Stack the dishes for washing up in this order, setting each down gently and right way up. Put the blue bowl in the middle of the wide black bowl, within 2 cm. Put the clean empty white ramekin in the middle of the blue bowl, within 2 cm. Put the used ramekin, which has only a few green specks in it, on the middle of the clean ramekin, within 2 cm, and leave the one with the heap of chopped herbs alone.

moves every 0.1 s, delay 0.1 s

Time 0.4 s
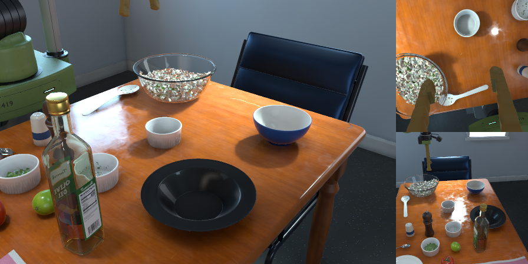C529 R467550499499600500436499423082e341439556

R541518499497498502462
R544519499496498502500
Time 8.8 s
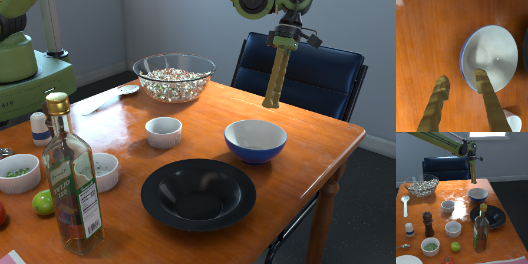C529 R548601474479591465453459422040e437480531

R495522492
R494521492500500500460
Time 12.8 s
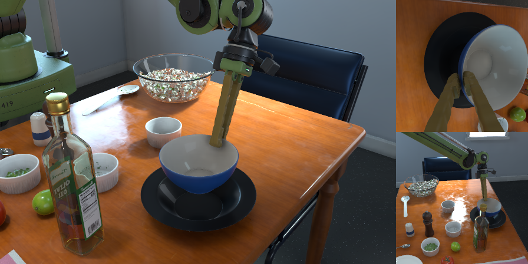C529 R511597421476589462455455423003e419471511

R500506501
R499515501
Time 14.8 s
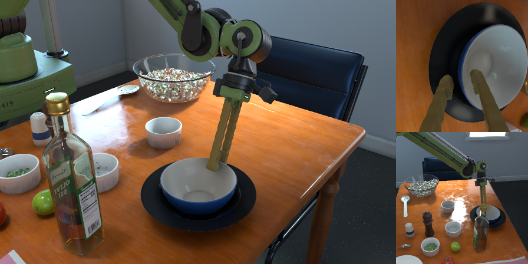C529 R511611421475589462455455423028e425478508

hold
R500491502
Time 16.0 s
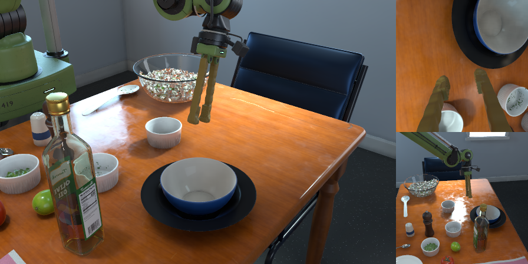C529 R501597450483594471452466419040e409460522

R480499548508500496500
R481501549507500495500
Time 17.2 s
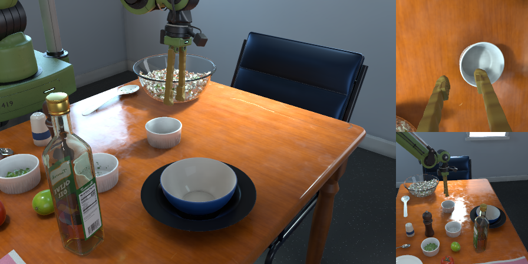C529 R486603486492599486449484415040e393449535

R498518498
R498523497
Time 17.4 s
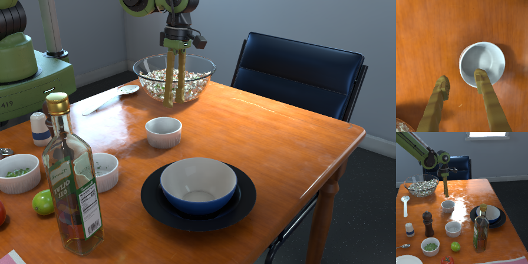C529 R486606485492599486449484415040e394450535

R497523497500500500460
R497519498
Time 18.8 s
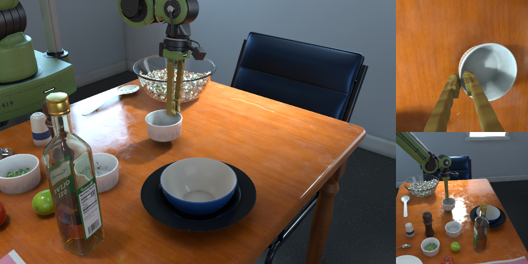C529 R486609482492599486449484415004e398452532

R511464467
R513471458
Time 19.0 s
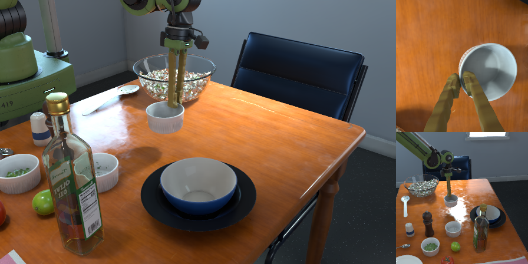C529 R488601477492599487449484415004e394450533

R514477454
R515483451
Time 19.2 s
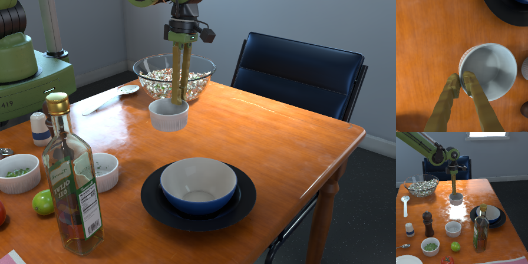C529 R491595467492599487449485415004e393450530

R516486450
R516490450
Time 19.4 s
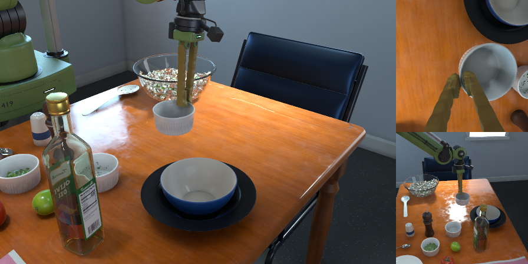C529 R494592456492599487449485415004e395452527

R516494449
R516497449
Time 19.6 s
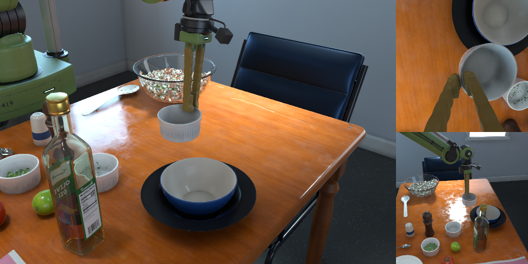C529 R498590445492599487449485415004e398454522

R516500450
R515504453
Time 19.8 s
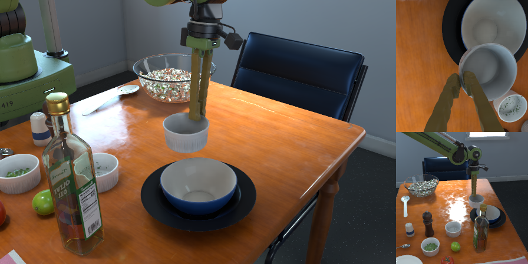C529 R502590434491599487449485415004e402458516

R513508458
R509510470
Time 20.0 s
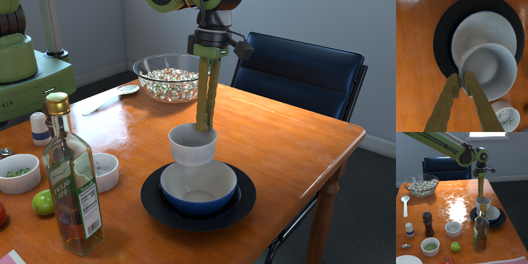C529 R505591424491599487449484415004e406463511

R506510483
R502505494
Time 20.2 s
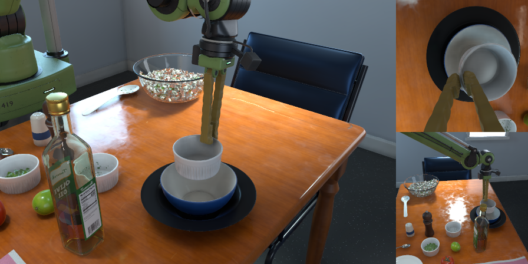C529 R507594418492599487449484415004e409466506

R500501499499500500500
hold
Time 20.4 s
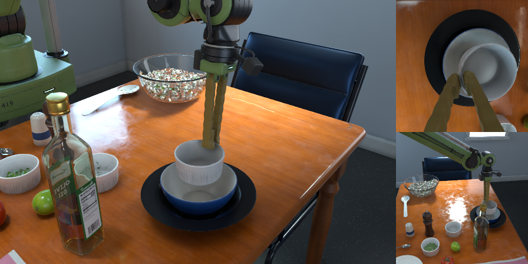C529 R508595417492599486449484415004e411468505

hold
R499508500
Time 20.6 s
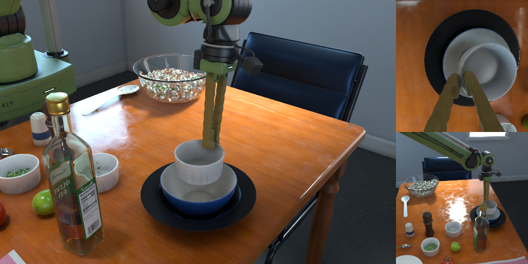C529 R508595417492599486449484415004e411468505

R498517500499500500500
R498524500
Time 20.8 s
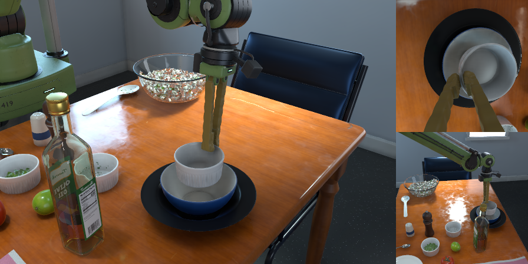C529 R507598417492599486449484415004e411468505

R499524501
R500521501
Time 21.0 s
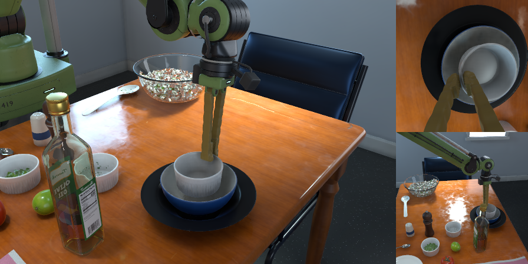C529 R507603417492599485449483415004e413470504

R499516501
R499511500
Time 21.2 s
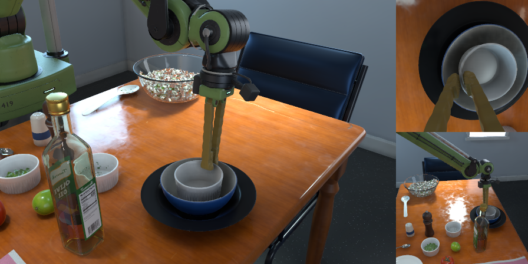C529 R507608417492599485449483415004e414472502

R499506500
hold
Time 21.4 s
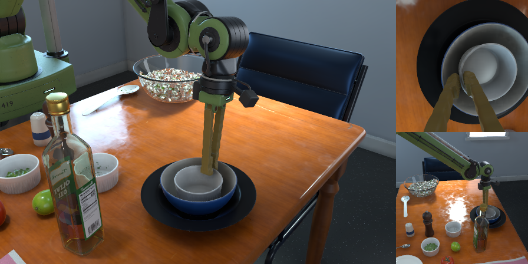C529 R507611417492599485449483415004e416473501

hold
hold
R499499500500500500510
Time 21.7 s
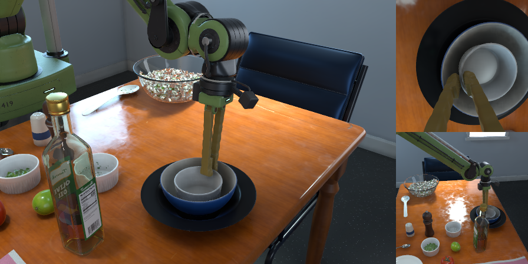C529 R507611417492599485449483415004e416474501

R499498500500500500508
hold
hold
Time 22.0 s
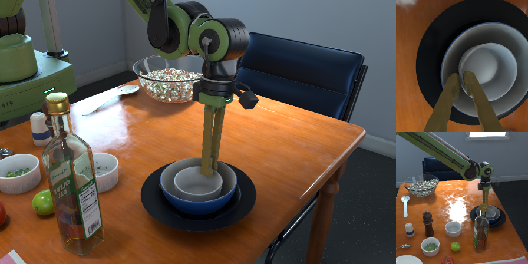C529 R507611417492599485449483415005e416474501

hold
hold
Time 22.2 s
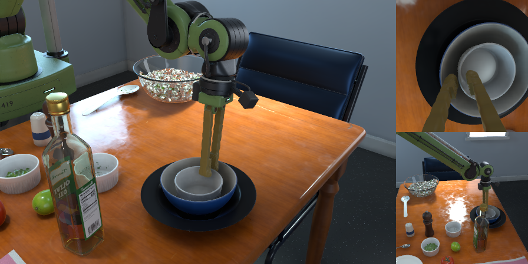C529 R507611417492599485449483415014e416474501

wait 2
R500491501
R500483502
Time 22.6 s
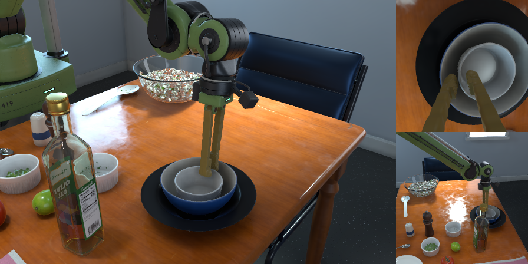C529 R507611417492599485449483415014e416474501

R496477504
R491475505499501500526
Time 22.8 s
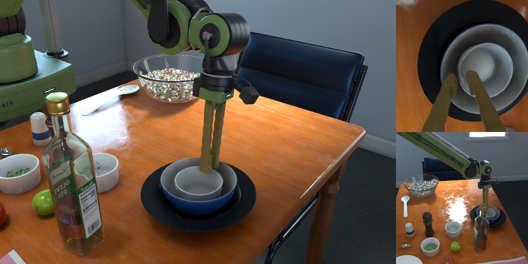C529 R507608417492599485449483415014e415472502

R478478509499503500500
R465483514500505500500
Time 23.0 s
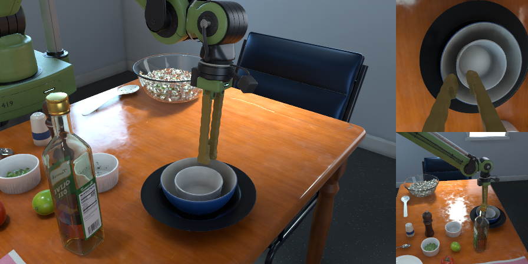C529 R505602418491598485449483416014e412469504

R457488518501507500500
R454492520500509500500
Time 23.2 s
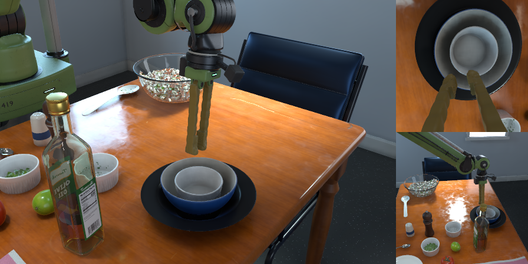C529 R498599421491598485446483418020e406464507

R453496520500510500500
R452498520501510500500
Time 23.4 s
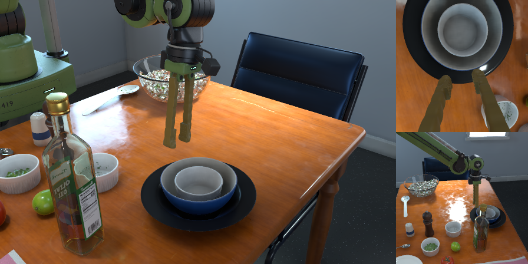C529 R488597425491599486441483421037e400459511

R453501519501510501500
R454503519501509501500
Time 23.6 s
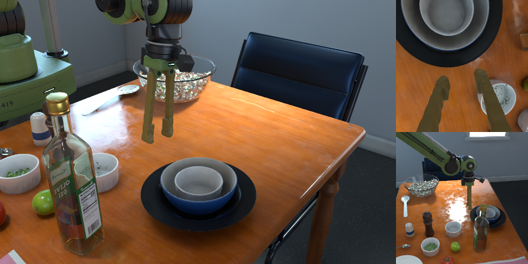C529 R478597429490599487435484426040e394455514

R458507518501507501500
R463510515500505501500
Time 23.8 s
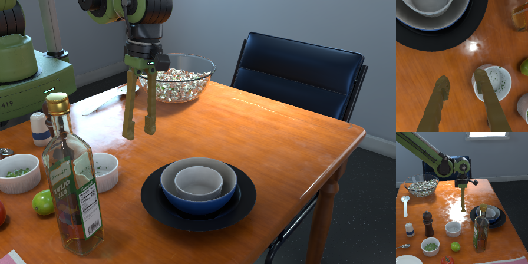C529 R468598433489599488430484431040e389452517

R475511511500503501500
R486510506
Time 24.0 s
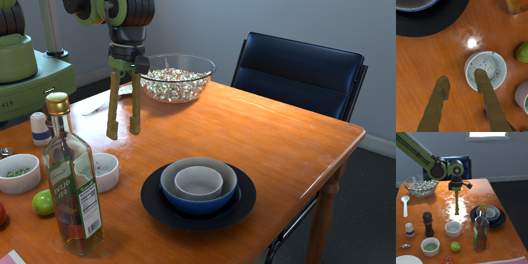C529 R460601437489599488427484434040e385450519

R494506502
hold
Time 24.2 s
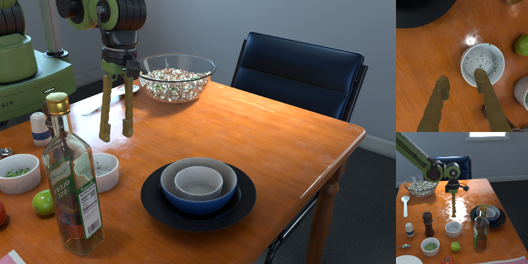C529 R456603438488599488426483434040e385450519

hold
hold
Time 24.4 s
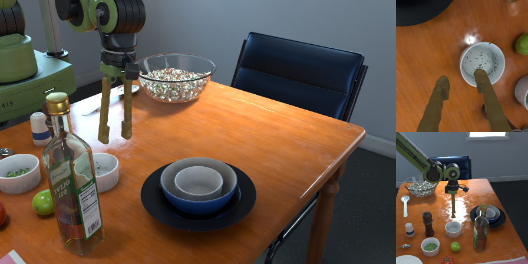C529 R456604438488599488427483434040e385450518

R498508499
R497518498
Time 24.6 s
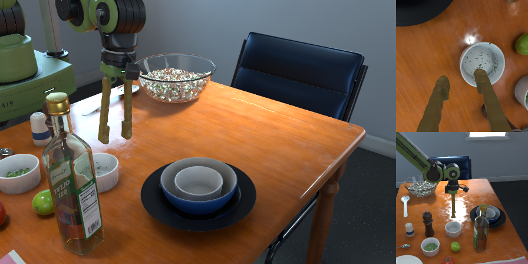C529 R456604438488599489427483434040e385450518

R497523497
R496523498500500500460
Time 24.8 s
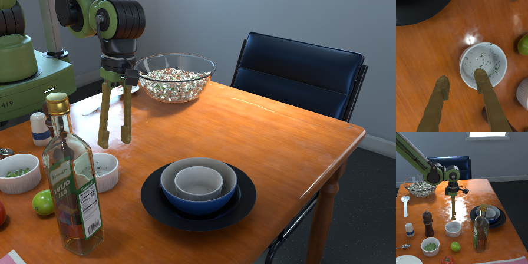C529 R456608437488599489427483434040e387452516

R496519499
R498513499
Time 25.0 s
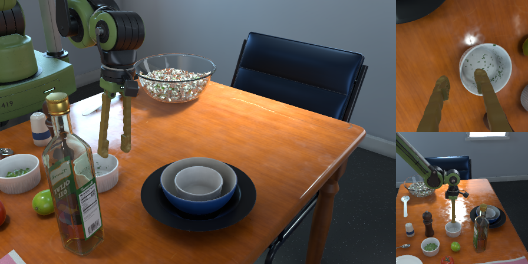C529 R455613437488599489427483434040e390454513

R499506500
hold
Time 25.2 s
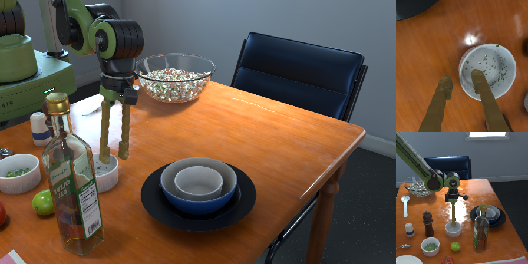C529 R454617437488599489427483434026e392455511

hold
hold
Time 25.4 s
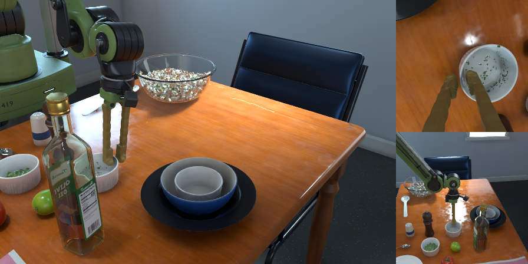C529 R454617436488599489427483434009e392456511

hold
hold
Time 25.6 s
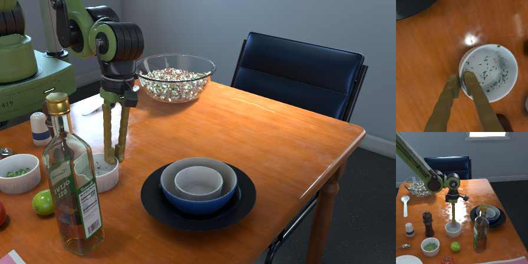C529 R454617436488599489427483434004e392456511

R499493501
R500486501
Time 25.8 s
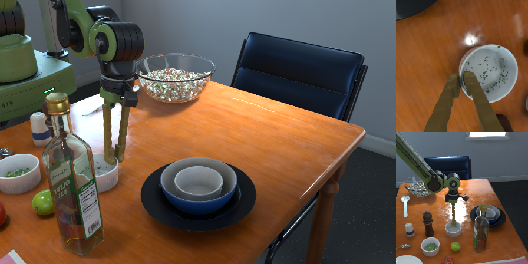C529 R454617436488599489427483434004e392456511

R502477500
R505470498
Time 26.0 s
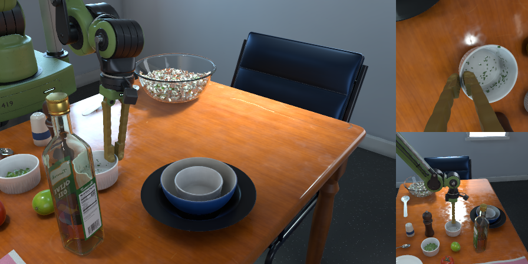C529 R454615437488599489427483434004e391455512

R514465494
R524464490
